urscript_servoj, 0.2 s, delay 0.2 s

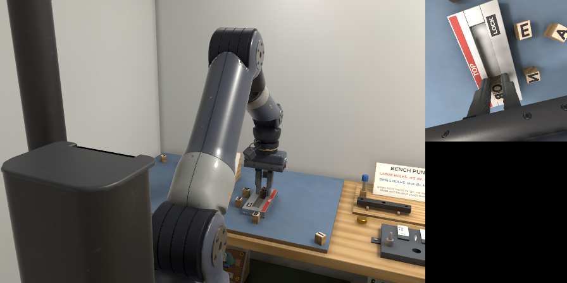R joints -3 45 74 1 61 0, 577 32 46, 0 1 -100, -5 100 1, 19. Torso joints 477. Base. Camera -446 -283 537, 86 40 -31, 43 -91 0
servoj([-0.0579, 0.7892, 1.2890, 0.0095, 1.0612, -0.0009])
rq_move(211)
set_torso([0.477])
set_base([0.000, 0.000, 0.0000])

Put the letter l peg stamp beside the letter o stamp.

servoj([-0.0578, 0.7879, 1.2896, 0.0095, 1.0628, -0.0009])
rq_move(173)
set_base([0.000, 0.000, 0.0001])
